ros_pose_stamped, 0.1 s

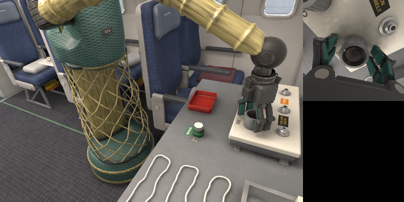R 957 97 89, 1 0 -100, 89 -46 1, 81. Camera 1183 -465 553, -68 48 -56, 62 78 -10
pose: {position: {x: 0.9573, y: 0.0974, z: 0.0888}, orientation: {x: 0.856, y: 0.517, z: 0.004, w: 0.001}}
gripper: {position: 0.0807}

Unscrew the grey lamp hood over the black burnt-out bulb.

pose: {position: {x: 0.9576, y: 0.0974, z: 0.0854}, orientation: {x: 0.856, y: 0.517, z: 0.006, w: 0.002}}
